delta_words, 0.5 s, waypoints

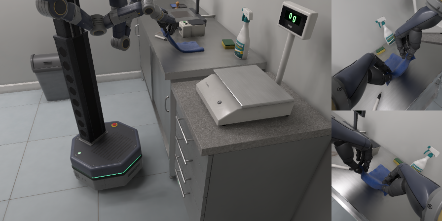R 12 525 1501, 6 96 29, 87 -19 45, 2, tips 14 36 125, 20 52 126, 3 53 126, -12 47 122, -27 49 109. L -16 525 1591, 22 94 -25, -96 26 11, 2, tips 15 -36 125, 21 -52 126, 4 -53 126, -12 -47 121, -27 -48 109. Camera 1558, 0 59 81, 100 1 0

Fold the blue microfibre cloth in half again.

R right 46 up 3 away 6 tipaway 2 cw 1 tipright 3 close 2t503525490i499486494m501492496r500500500l500500500 L right 46 away 6 cw 1 tipleft 3 close 2t502473489i498514495m501509496r500500500l500500500
